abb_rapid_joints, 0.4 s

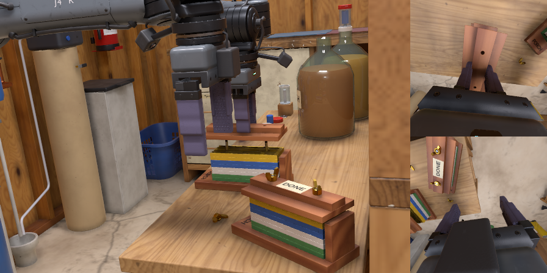R joints -26 15 -11 126 51 -101 -34, 262 -291 942, 0 0 -100, 0 -100 0, 94. L joints -15 12 -34 108 -60 -88 -86, 202 61 860, -1 0 -100, -3 -100 0, 31. Torso joints 678. Base. Camera 495 -854 1111, -38 89 -27, 93 36 -10
T_ROB_R: MoveAbsJ [-25.5,15.5,-11.0,125.5,51.4,-101.4,-34.1], vmax, fine, tool0;
T_ROB_R: g_MoveTo 94.0;
T_ROB_L: MoveAbsJ [-14.7,12.2,-33.6,107.5,-59.8,-88.0,-86.3], vmax, fine, tool0;
T_ROB_L: g_MoveTo 30.9;
Set_torso [677.8];
Set_base [0.0,0.0,0.0];

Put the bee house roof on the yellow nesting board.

T_ROB_L: MoveAbsJ [-13.1,13.8,-35.9,106.3,-58.7,-86.2,-84.9], vmax, fine, tool0;
T_ROB_L: g_MoveTo 0.0;
Set_base [-0.1,0.0,0.0];
